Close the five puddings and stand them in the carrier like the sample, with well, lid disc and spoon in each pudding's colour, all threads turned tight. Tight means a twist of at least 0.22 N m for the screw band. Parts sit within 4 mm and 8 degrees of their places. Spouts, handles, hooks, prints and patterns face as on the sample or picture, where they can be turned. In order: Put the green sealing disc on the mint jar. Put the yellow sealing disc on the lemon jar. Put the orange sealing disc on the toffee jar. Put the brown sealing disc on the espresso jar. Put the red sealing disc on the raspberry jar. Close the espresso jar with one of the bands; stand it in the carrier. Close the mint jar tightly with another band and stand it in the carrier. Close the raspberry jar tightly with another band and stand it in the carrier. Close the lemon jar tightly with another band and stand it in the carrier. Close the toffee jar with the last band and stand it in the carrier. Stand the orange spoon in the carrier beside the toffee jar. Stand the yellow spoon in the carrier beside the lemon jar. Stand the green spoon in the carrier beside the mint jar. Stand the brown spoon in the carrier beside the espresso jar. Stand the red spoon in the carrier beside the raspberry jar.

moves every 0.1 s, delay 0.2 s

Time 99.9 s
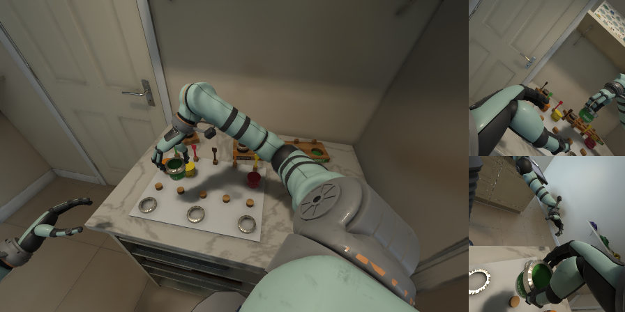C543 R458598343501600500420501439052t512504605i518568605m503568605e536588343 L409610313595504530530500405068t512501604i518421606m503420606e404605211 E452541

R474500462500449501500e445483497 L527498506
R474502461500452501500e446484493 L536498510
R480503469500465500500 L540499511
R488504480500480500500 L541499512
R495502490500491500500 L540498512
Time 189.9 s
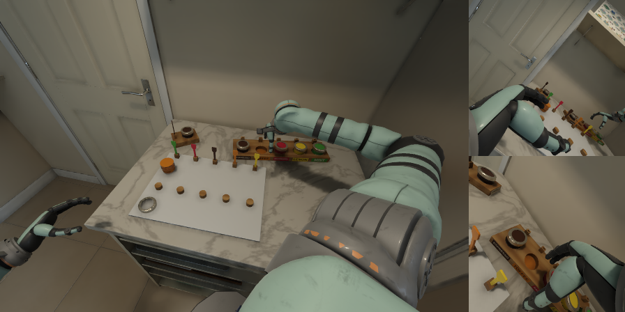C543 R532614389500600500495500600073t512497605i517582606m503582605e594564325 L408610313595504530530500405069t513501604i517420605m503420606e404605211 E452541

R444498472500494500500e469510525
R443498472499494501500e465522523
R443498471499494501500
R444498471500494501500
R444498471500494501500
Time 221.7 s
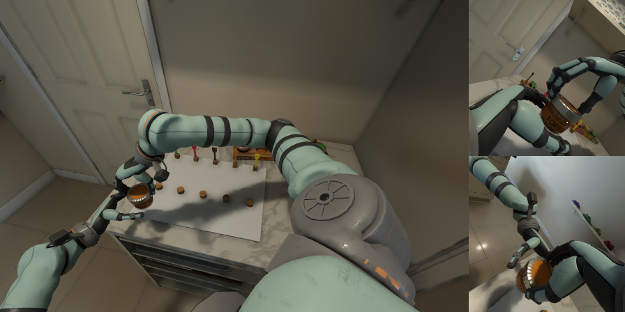C543 R443600325501600500400501494051t515507605i517572605m503570605e533574349 L440610323595503530530500405069t513502604i518420606m503420605e414611215 E452541

R525494549500515500500 L461498486
R527496551501518500500 L461498486
R530497551501521500500t499521497 L461498486
R532498550501523500500 L462498486
R535498548501524500500 L471498489
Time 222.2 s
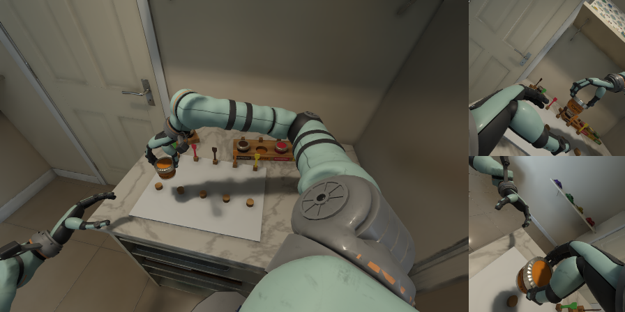C543 R455598350500600500402500521051t514507605i518572605m503570606e548568349 L420610316595503530530500404068t513501604i518420606m503420605e408608211 E452541

R537498546500526500500 L480499492
R539498544500527499500 L490498495
R541498542501528499500 L498498498
R544497540501529500500
R546498538501529500500e517486492
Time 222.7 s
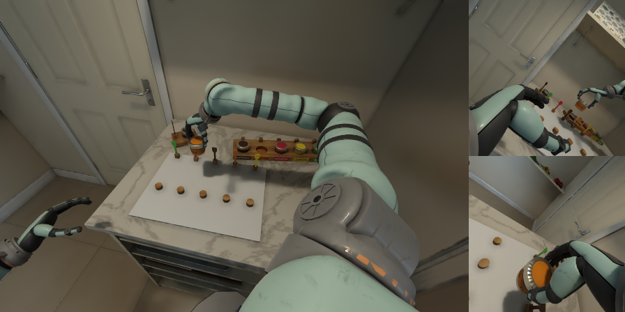C543 R476598376500600499423501564051t513507604i518572605m503570606e565559346 L408610312595503530530500404068t513501604i518420606m503420605e404605211 E452541

R547498536501528499500
R548498534500528499500
R550498531500527500500
R552499528501526499500
R553503525501525499500
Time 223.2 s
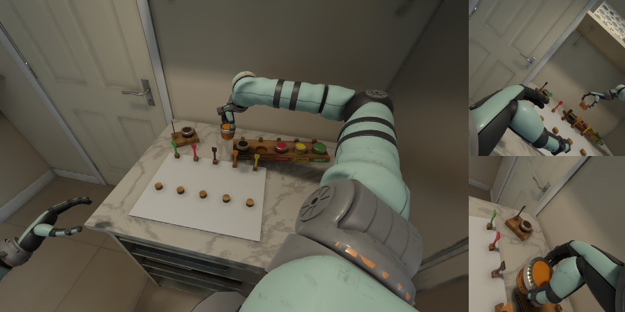C543 R501598397500600499467501594051t513507604i518572605m503571606e575550341 L408610313595503530530500404068t513501604i518420606m503420605e404605211 E452541

R553510523500524499500
R549521520500522499500
R543532516500520500500
R532542510500518500500t499521497m501491498
R521547505500515499500
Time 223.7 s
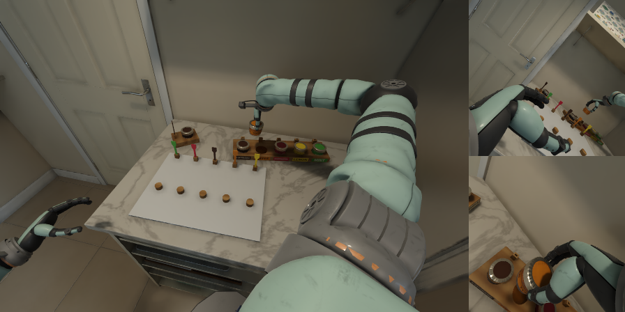C543 R529605411500600500511500599051t513508604i518572605m503571606e579543337 L408610313595503530530500404068t513501604i518420606m503420605e404605211 E452541

R510538501501510499500
R502524499501506499500
R500511497 L500498498500500500500
hold
hold
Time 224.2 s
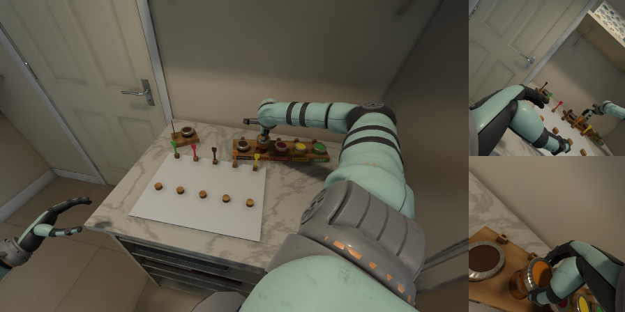C543 R537624414500600500531500595051t511508604i518572605m503571605e578556338 L408610312595503530530500404068t513501604i518420606m503420605e404605211 E452541

hold
Rt502521497 L500499498
hold
R499497498
hold
R499497498
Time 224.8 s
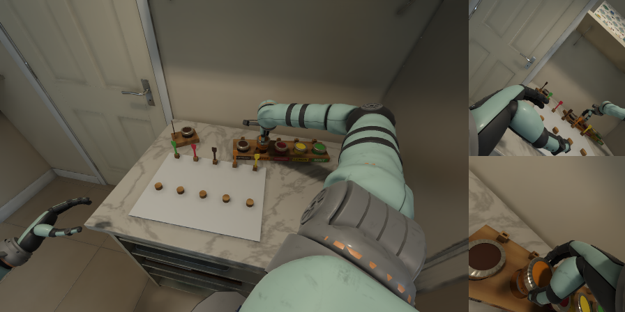C543 R537624413501600500531500595051t512507604i518572605m503571605e578556339 L408610312595503530530500404068t513501604i518420606m503420605e404605211 E452541

hold
hold
hold
R500503498500506500500
R500508498500511500500
R500512498500509500500
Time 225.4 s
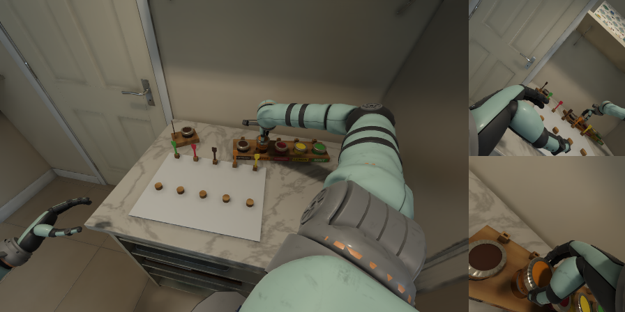C543 R537625413501600500532500595051t512507604i518572605m503571605e578556339 L408610312595503530530500404068t513501604i518420606m503420605e404605211 E452541

R500514498500506500500
R500512498500504500500
R500508498t503521497
R500503498
hold
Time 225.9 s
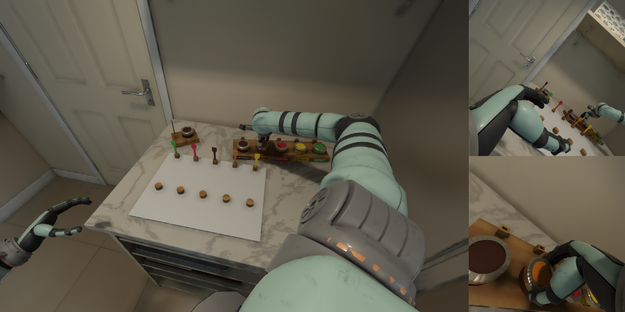C543 R537632413500600499545501589051t512507604i518572605m503571605e575563340 L408610312595503530530500404068t513501604i518420606m503420605e404605211 E452541

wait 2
Rt501511500i499493500m500496500
R500498499t500501500i500501500m500500501
R500497499t500499500m500501500
R500496498t500499500i500502500m500502500
R500490498t500498500i500502500m500502499
R500482498t500498500i500503500m500503500
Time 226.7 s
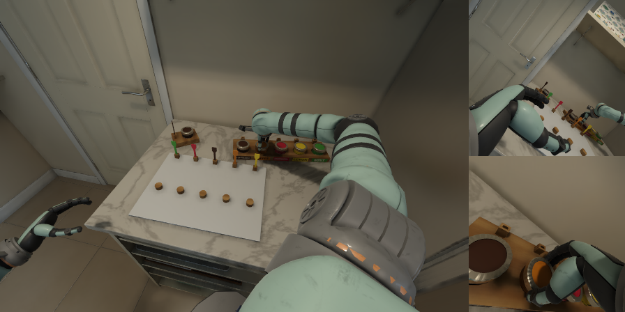C543 R537633413500600499545500589054t513505604i518573605m503571606e575564340 L408610313595503530530500404068t513501604i518420606m503420605e404605211 E452541

R496471495500498500500t500493500i500506500m500506500
R489463490500495500500t500495500i500504500
R478467481500493500500t500497500i500502500
R466475472500491500500
R459485467500490500500
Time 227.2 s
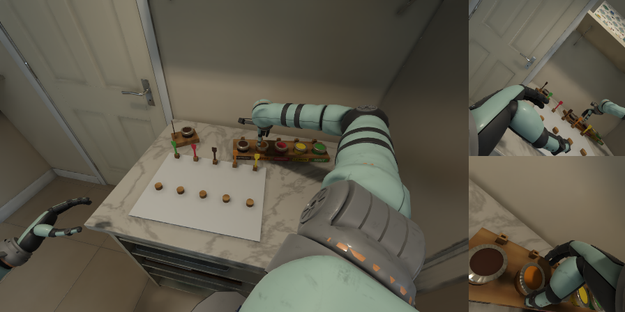C543 R534622411501600500541500591066t513500604i518579605m503577605e577557340 L408610312595503530530500404068t513501604i518420606m503420605e404605211 E452541

R458493466500489501500
R459499467500490501500
R463502470499492500500t500501500
R473503478499495500500
R484504486
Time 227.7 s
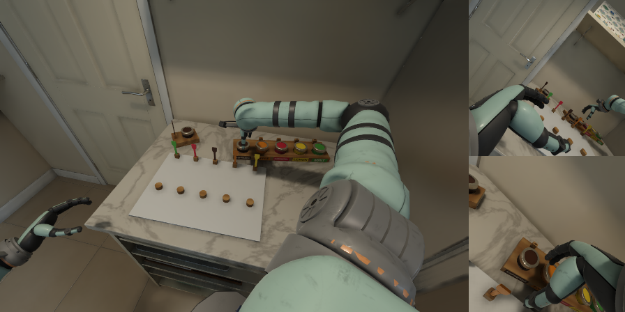C543 R514615395500600501524499597067t512499604i518579605m503579605e575556341 L408610313595503530530500404068t513501604i518420606m503420605e404605211 E452541

R493502493500499501500
hold
hold
hold
R501504499t500503500i500497500m500497500
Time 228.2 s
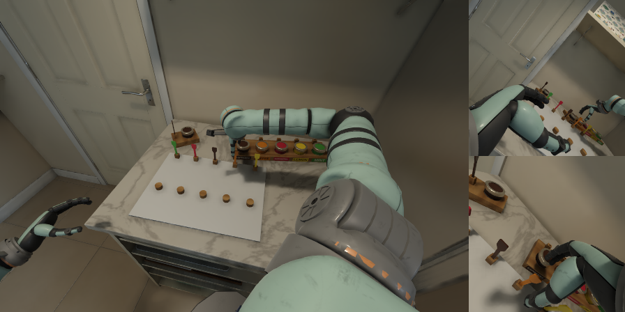C543 R505617389500600500519500598066t512500604i518579605m503579605e572560343 L408610313595503530530500404068t513501604i518420606m503420605e404605211 E452541

R502510499t500509500i500492500m500492500
R502512499t500512500i500488500m500488500
R501511499t500512500i500488500m500488500
R500506499t500511500i500488500m500488500
R500501498t500503500i500498500m500498500
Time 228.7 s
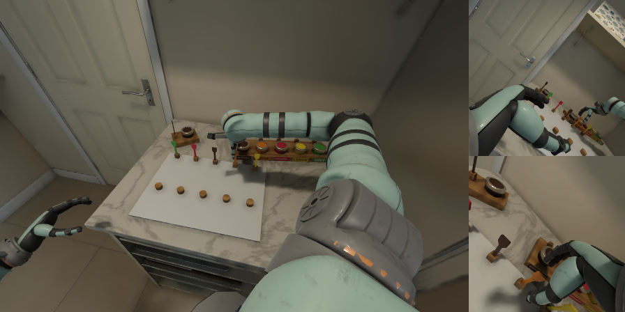C543 R506621389500600500519500598052t513507605i518571605m503571605e572562342 L408610313595503530530500404068t513501604i518420606m503420605e404605211 E452541

Rt501515497i500490498m500495498
Rt500501500i500497500m500497500
Rt500505499i500495499m500497499
Rt500503501i500494501m500494501
Rt500514500i500491500m500489500
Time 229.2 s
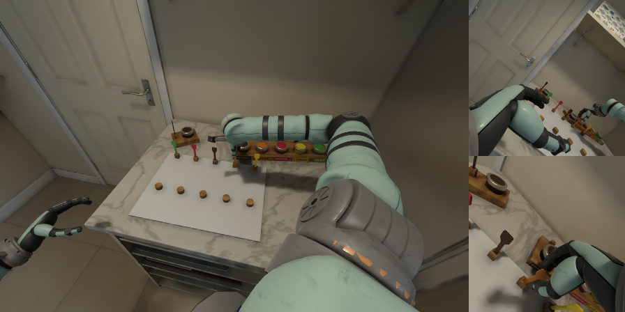C543 R506623389500600500519500598026t513521604i518558605m503560605e571564342 L408610313595503530530500404068t513501604i518420606m503420605e404605211 E452541

Ri500491500m500489500
Ri500490499m500489499
hold
hold
Rt500504499i499495498m501496498
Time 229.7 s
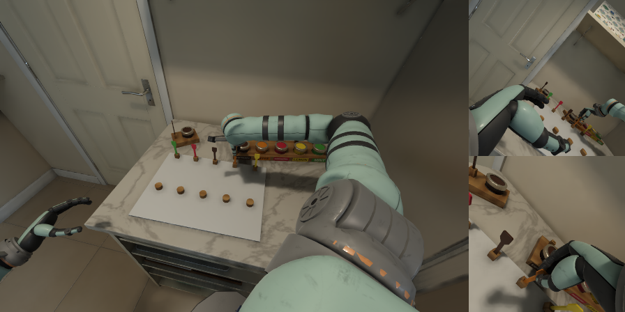C543 R506623389500600500519500598003t513533604i518548605m503548605e571564342 L408610313595503530530500404068t513501604i518420606m503420605e404605211 E452541

Rt501506499i499494498m501495497
Rt501508498i499493497m501494496
Rt501510497i499492497m501494496
Rt501512496m500494497
Rt501514495i500492497
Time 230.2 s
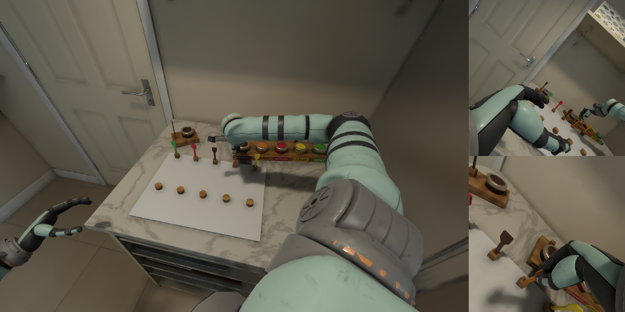C543 R506623389500600500519500598000t513532605i517544605m504544604e571564342 L408610313595503530530500404068t513501604i518420606m503420605e404605211 E452541

hold
R500497498
R500491499
R500483499
R502474500
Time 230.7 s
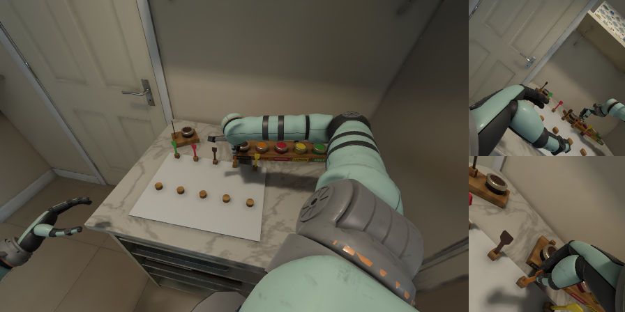C543 R506623389500600500519500598000t513533605i518544605m504543603e571564342 L408610313595503530530500404068t513501604i518420606m503420605e404605211 E452541

R505468505500499500500
R515469518500497500500
R525473531500496500500
R531482538500495500500 L501498499
R534490541500494500500
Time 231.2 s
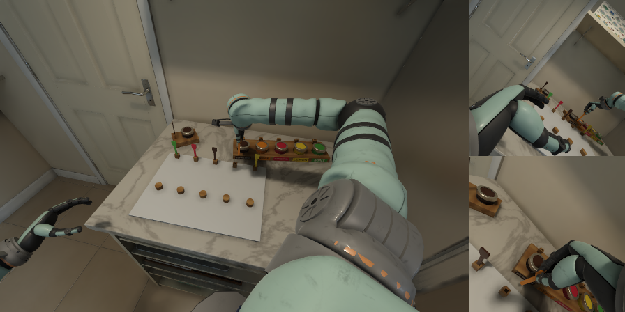C543 R510609395500600500517500599000t513533605i518544605m504543603e574555342 L408610313595503530530500404068t513501604i518420606m503420605e404605211 E452541

R535495543501494500500
R534499542501494499500
R532501540501495499500
R528503536501496500500
R520505525
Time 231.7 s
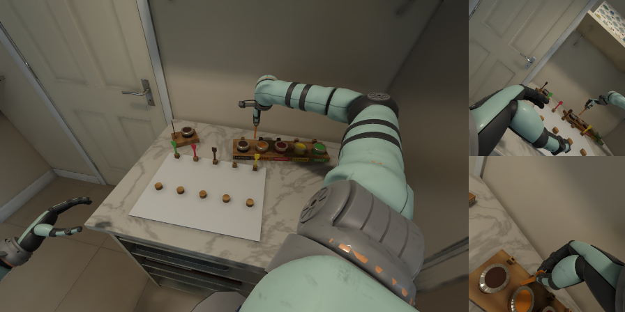C543 R529606418500600499506501600000t513533605i518544605m504543603e577551339 L408610313595503530530500404068t513501604i518420606m503420605e404605211 E452541

R512506513501499500500
R505503505
hold
R500499498
hold
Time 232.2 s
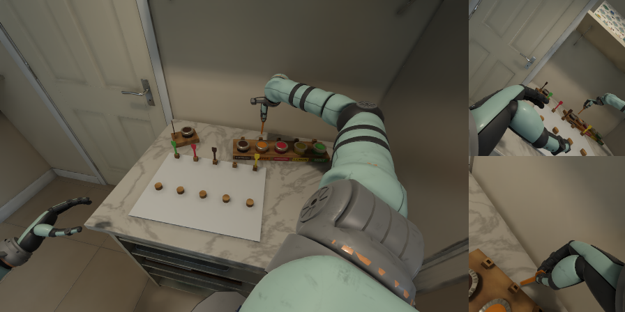C543 R537609429500600500502500600000t513533605i518544605m504543603e574557341 L408610312595503530530500404068t513501604i518420606m503420605e404605211 E452541

hold
hold
R501501498498498500500
R501505497497496501500
R500506497497497501500
R500506498498498500500
